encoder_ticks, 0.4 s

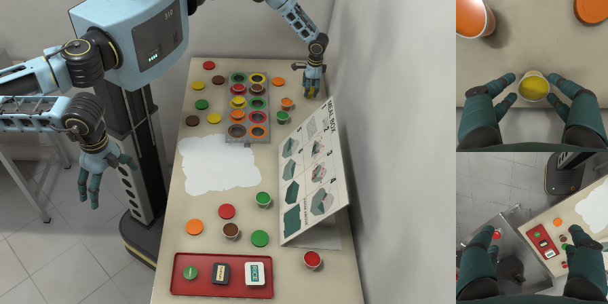R joints 85 114 -72 139 101 -97 -64, 270 -392 373, 0 0 -100, 0 100 0, 112, tips 19 -66 131, 19 66 131, -19 66 131, -19 -66 131. L joints 54 70 -97 62 100 -48 -69, 391 554 42, 0 0 -100, -52 85 0, 49, tips 19 32 131, 19 -33 131, -19 -33 131, -19 33 131. Torso joints 895. Base. Camera 809 -693 1134, -36 54 -76, 83 56 0
3016,3344,1227,3625,3200,941,1316,112,19,-66,131,19,66,131,-19,66,131,-19,-66,131,2668,2840,942,2749,3185,1498,1259,49,19,32,131,19,-33,131,-19,-33,131,-19,33,131,895,0,0,2048

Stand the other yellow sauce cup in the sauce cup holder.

3016,3345,1227,3626,3201,941,1316,112,19,-66,131,19,66,131,-19,66,131,-19,-66,131,2659,2828,943,2733,3191,1504,1252,34,19,24,131,19,-25,131,-19,-25,131,-19,25,131,895,0,0,2048
